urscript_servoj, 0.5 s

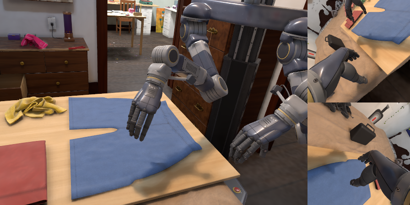R joints -46 56 55 91 -32 -83 -40, 587 -120 163, 7 -14 -99, 95 30 3, 77, tips 15 3 125, 20 95 127, 4 96 125, -12 96 122, -27 94 107. L joints 40 42 -39 100 54 -98 -28, 491 183 152, -1 0 -100, -64 77 1, 79, tips 15 -1 126, 21 -95 126, 4 -95 125, -12 -96 121, -28 -97 106. Torso joints 534. Base. Camera 1112 190 568, -78 -43 -46, -52 85 9
servoj([-0.8071, 0.9742, 0.9656, 1.5853, -0.5669, -1.4521, -0.7008]) # right
rq_move(50) # right
set_thumb([0.015, 0.003, 0.125]) # right
set_index([0.020, 0.095, 0.127]) # right
set_middle([0.004, 0.096, 0.125]) # right
set_ring([-0.012, 0.096, 0.122]) # right
set_little([-0.027, 0.094, 0.107]) # right
servoj([0.6982, 0.7298, -0.6851, 1.7394, 0.9449, -1.7090, -0.4870]) # left
rq_move(44) # left
set_thumb([0.015, -0.001, 0.126]) # left
set_index([0.021, -0.095, 0.126]) # left
set_middle([0.004, -0.095, 0.125]) # left
set_ring([-0.012, -0.096, 0.121]) # left
set_little([-0.028, -0.097, 0.106]) # left
set_torso([0.534])
set_base([0.000, 0.000, 0.0000])

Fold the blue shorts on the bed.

servoj([-0.6485, 1.0189, 0.9427, 1.3592, -0.4922, -1.3399, -0.8514]) # right
rq_move(62) # right
set_thumb([0.015, 0.005, 0.125]) # right
set_index([0.021, 0.094, 0.125]) # right
set_middle([0.004, 0.090, 0.125]) # right
set_ring([-0.012, 0.090, 0.122]) # right
set_little([-0.028, 0.091, 0.109]) # right
servoj([0.5988, 0.7689, -0.7416, 1.6582, 1.0916, -1.7046, -0.6823]) # left
rq_move(57) # left
set_thumb([0.015, -0.002, 0.124]) # left
set_index([0.021, -0.090, 0.126]) # left
set_middle([0.004, -0.090, 0.125]) # left
set_ring([-0.012, -0.091, 0.121]) # left
set_little([-0.028, -0.092, 0.108]) # left
set_base([0.000, 0.000, -0.0003])
